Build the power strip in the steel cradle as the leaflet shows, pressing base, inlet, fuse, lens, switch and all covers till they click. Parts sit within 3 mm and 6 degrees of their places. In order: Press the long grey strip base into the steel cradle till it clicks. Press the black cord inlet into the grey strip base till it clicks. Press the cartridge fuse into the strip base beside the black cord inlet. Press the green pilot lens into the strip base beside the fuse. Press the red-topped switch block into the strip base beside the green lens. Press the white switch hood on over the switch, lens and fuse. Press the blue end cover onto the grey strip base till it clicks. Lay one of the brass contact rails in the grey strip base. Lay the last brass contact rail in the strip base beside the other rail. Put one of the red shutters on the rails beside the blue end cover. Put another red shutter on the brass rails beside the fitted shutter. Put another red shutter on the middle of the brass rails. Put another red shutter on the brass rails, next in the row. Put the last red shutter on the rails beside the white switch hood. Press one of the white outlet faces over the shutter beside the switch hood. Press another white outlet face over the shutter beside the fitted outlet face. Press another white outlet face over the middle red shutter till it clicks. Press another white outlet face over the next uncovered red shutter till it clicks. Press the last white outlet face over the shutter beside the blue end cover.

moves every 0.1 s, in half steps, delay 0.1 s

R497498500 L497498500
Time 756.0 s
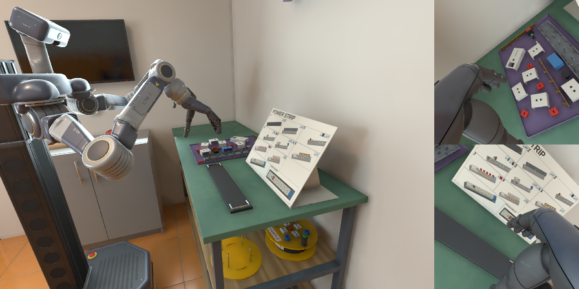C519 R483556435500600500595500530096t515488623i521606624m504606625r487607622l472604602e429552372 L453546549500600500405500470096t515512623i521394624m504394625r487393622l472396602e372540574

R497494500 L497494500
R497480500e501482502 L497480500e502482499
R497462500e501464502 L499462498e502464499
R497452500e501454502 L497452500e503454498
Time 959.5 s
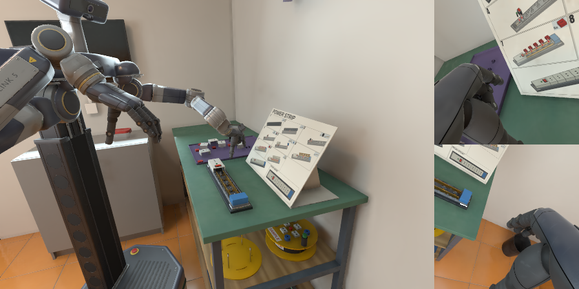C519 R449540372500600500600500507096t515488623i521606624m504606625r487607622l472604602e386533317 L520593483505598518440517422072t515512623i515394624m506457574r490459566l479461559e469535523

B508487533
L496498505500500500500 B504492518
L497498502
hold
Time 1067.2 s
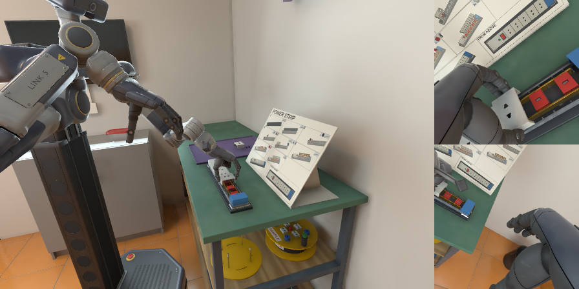C519 R459540373500600500599500517096t515488623i521606624m504606625r487607622l472604602e402533313 L504604436501600500403500476049t515486624i523422625m506422625r490457556l478458551e445577498

hold
hold
L498502504
L499504506503498500500
L498506504
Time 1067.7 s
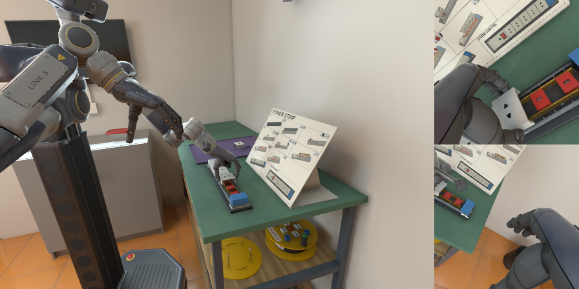C519 R459540373500600500599500517096t515488623i521606624m504606625r487607622l472604602e402533313 L504605437500600500403500476049t515486624i523422625m506422625r490457556l478458551e445577498

L498506501500500500500
L498508501
L498506504
L497504502
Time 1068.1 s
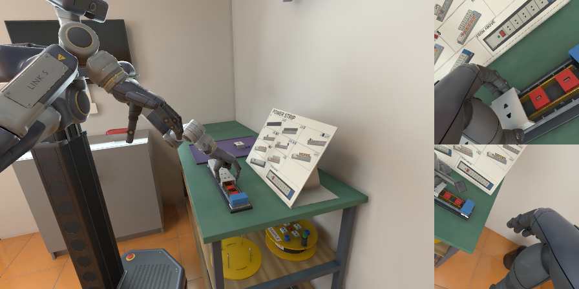C519 R459540373500600500599500517096t515488623i521606624m504606625r487607622l472604602e402533313 L504607437500600501403500476049t515486624i523422625m506422625r490457556l478458551e444578498

L498500501
hold
hold
L498506501
L498512501
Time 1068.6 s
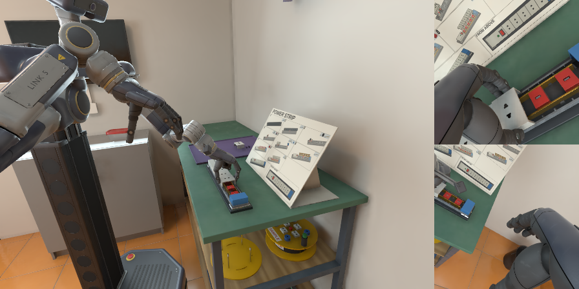C519 R459540373500600500599500517096t515488623i521606624m504606625r487607622l472604602e402533313 L504607437500600501403500476049t515486624i523422625m506422625r490457556l478458551e444578498

L497516502
L497522502
L497526502
L497528502
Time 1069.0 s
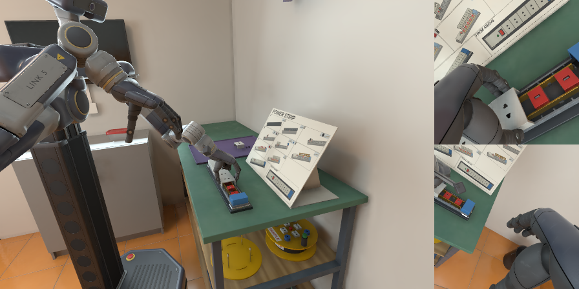C519 R459539373500600500599500517096t515488623i521606624m504606625r487607622l472604602e402533313 L504608437501600500403501476049t514487624i523422625m506422625r490457556l478458551e443578498

hold
L497526502
hold
L497524502
L497516502
L497506502e502498503
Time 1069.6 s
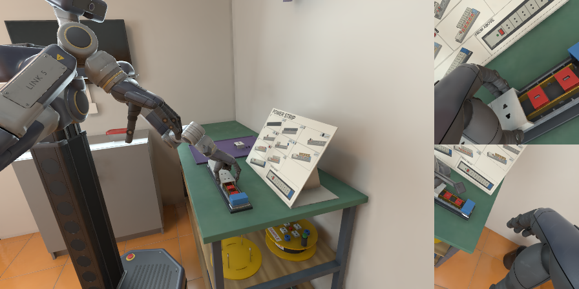C519 R459539373500600500599500517096t515488623i521606624m504606625r487607622l472604602e402533313 L505608437501600500403501475049t514487624i523423625m506423625r490457556l478458551e443578498

L497498502e505496504
L497494502
L497492502
hold
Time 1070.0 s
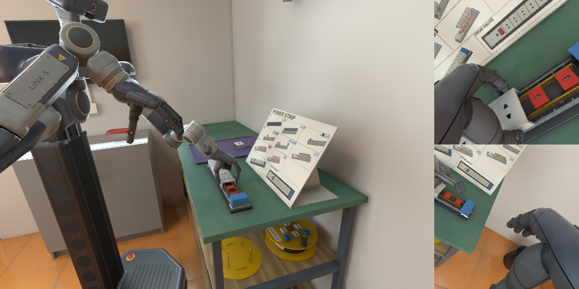C519 R460540373500600500599500517096t515488623i521606624m504606625r487607622l472604602e402533313 L504608437500600500403500476049t514487624i523422625m506422625r490457556l478458551e444578498

hold
Lt502478496i499511498m500511497
Lt500501500i500501500m500501500
Lt500502500i500499500m500499500
Lt500502500i500497500m500498500
Lt500503500i500497500m500497500
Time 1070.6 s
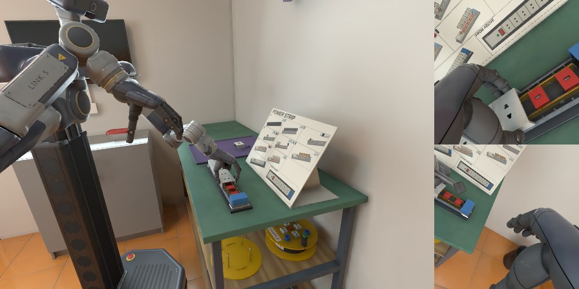C519 R460539373500600500599500517096t515488623i521606624m504606625r487607622l472604602e402533313 L504607437500600501403500476053t515489624i523421625m506421626r490457556l478458551e444578498

Lt500507500i500492500m500492500r500501502l500501501
Lm500492500r500503503l501502505
Lt500503500i500496500m500495500r500502506l500501504
Lt500499500r500501504l501502504
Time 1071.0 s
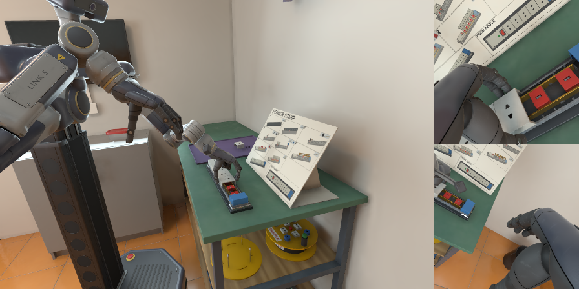C519 R459540373500600500599500517096t515488623i521606624m504606625r487607622l472604602e402533313 L504607437500600501403500476068t515496624i523413625m506413626r490459558l478460553e444578498

Ll500501504
L498488501r500500502l501501504
L498468501l500499503
L494456519500494500500r500500502l500500502
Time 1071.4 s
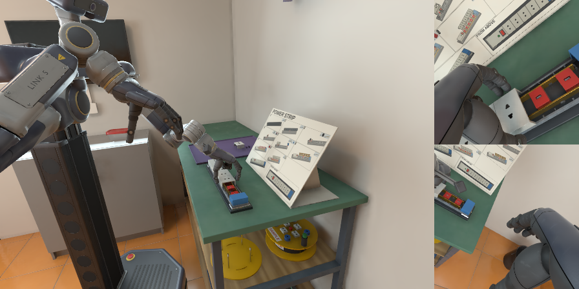C519 R459540373500600500599500517096t515488623i521606624m504606625r487607622l472604602e402533313 L504606437500600501403500476067t515494624i523413625m506412626r490459562l478461558e445577498

L486454549500486500500r500500502l500500501
L480460576500478500500r500500502
L476474593500472500500r500500502e472514537
L471486601500470500500e463518541
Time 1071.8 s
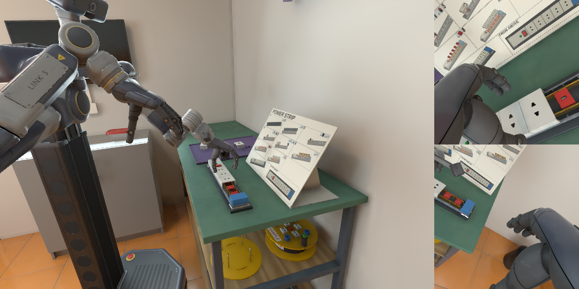C519 R459540373500600500599500517096t515488623i521606624m504606625r487607622l472604602e402533313 L502597446500600500406501466067t515494624i523413625m506412626r490460564l478461560e444578501

L471492604500470500500
L472494606501470502500
L474496605501470502500
L473496603501470502500e449516524
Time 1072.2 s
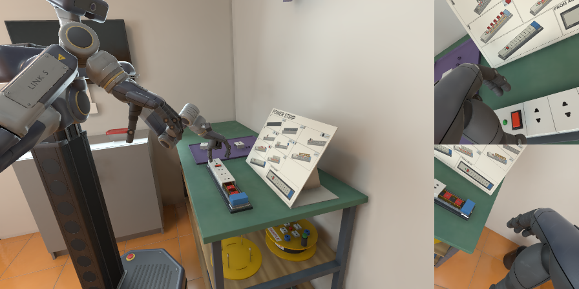C519 R459540373500600500599500517096t515488623i521606624m504606625r487607622l472604602e402533313 L496594471500600500417500444067t515494624i523413625m506412626r490460566l478461560e431583510

L471498604500468500500e449514522
L472500606500468500500
L473500603501470502500
L473500603501470502500
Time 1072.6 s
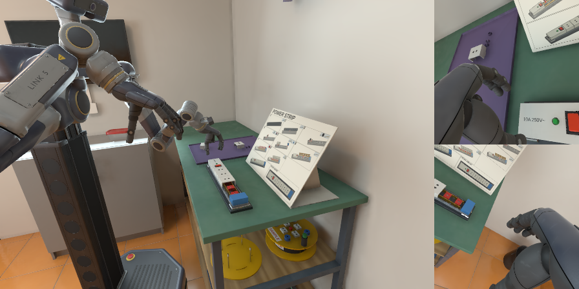C519 R459540373500600500599500517096t515488623i521606624m504606625r487607622l472604602e402533313 L491594491500600499431500428067t515494624i523413625m506412626r490460566l478461560e422586513

L473502603502470499500e457508506
L473502603502470499500
L474502605501470502500
L474504605501470502500
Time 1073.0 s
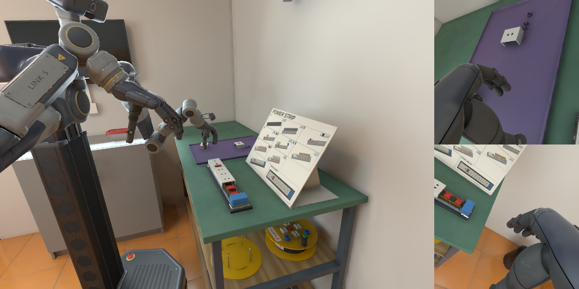C519 R459540373500600500599500517096t515488623i521606624m504606625r487607622l472604602e402533313 L486594513500600500448500414067t515494624i523413625m506412626r490460566l478461560e412588514

L473506603500470500500
L473508603502468499500
L473510603502468499500e486496512
L474512597502472499500e490496517
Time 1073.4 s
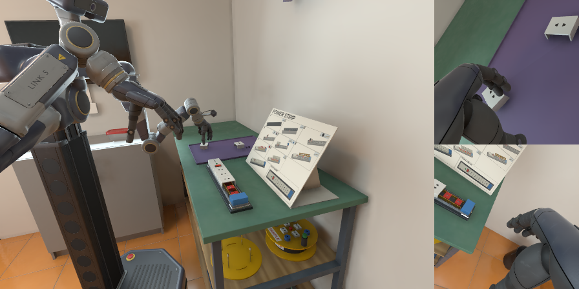C519 R459539374500600500599500517096t515488623i521606624m504606625r487607622l472604602e402533313 L480596536500600499470499405067t515494624i523413625m506412626r490460566l478461560e408589514

L475518586500476500500e492498513
L482524567500480500500e493498505
L488528545502486499500
L492524523502492499500
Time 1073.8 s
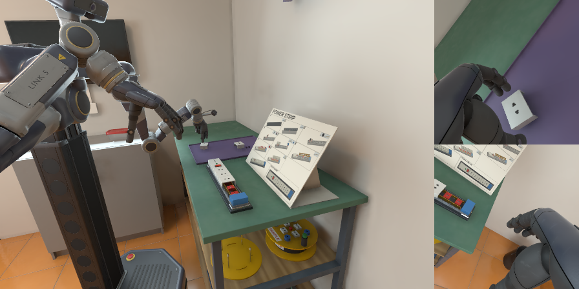C519 R459539374500600500599500517096t515488623i521606624m504606625r487607622l472604602e402533313 L475600556500600499489499401067t515494624i523413625m506412626r490460566l478461560e405588516

L494510509
hold
hold
hold
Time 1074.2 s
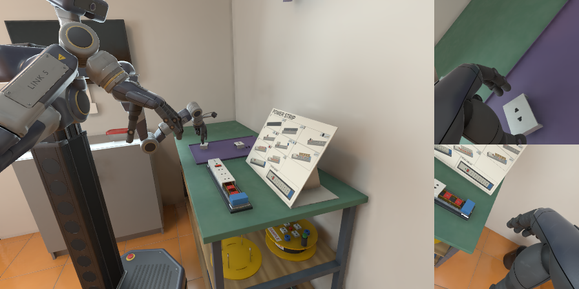C519 R459539374500600500599500517096t515488623i521606624m504606625r487607622l472604602e402533313 L475603558500600500492500400067t515494624i523413625m506412626r490460566l478461560e404589516

hold
hold
L499500498
hold
L499500498
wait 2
L499518498
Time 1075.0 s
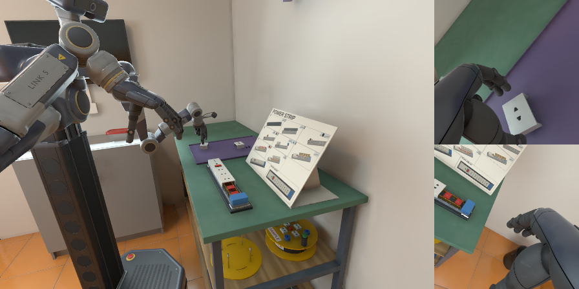C519 R459539374500600500599500517096t515488623i521606624m504606625r487607622l472604602e402533313 L475603557500600500492500400067t515494624i523413625m506412626r490460566l478461560e404589515

L499536498500500503500
L498536501
L498524501500500500500
L498512501
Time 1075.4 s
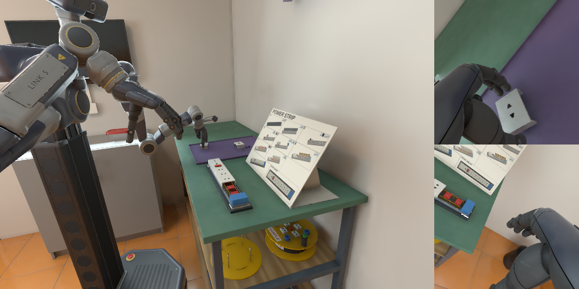C519 R459539374500600500599500517096t515488623i521606624m504606625r487607622l472604602e402533313 L475609557499600500491500400067t515494624i523413625m506412626r490460566l478461560e403590512

hold
hold
hold
Lt500495500i500505500m500505500
hold
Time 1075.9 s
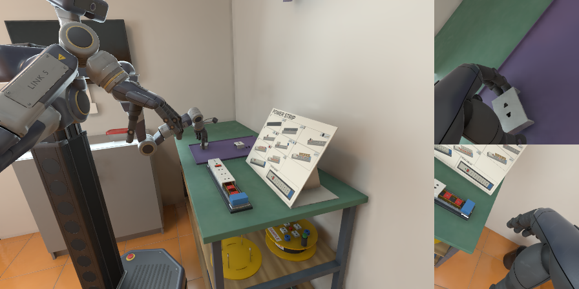C519 R459539374500600500599500517096t515488623i521606624m504606625r487607622l472604602e402533313 L475610557499600500492500400067t515494624i523413625m506412626r490460566l478461560e403590512

Li500505500m500505500
Lt500496500i500505500m500505500
Lt500496500i500505500m500505500
Lt500496500i500505500m500505500
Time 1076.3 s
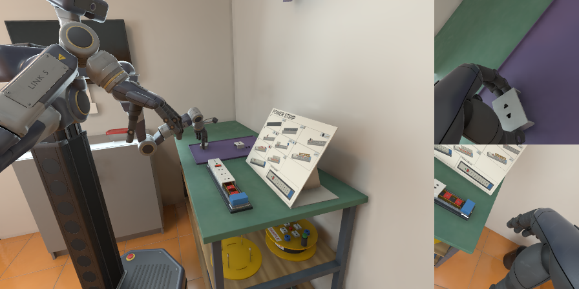C519 R459539374500600500599500517096t515488623i521606624m504606625r487607622l472604602e402533313 L475610557499600500492500400055t515489624i523420625m506419626r490460566l478461560e403590512

Lt500499500i501500500m500501500
Lt501484498i500507499m500507498r500500499l501500499
Lt502468494i499514498m499514496r500500497l501500497
Lt504458488i498520496m499520494
L499490498i498520496r500500497l501500497
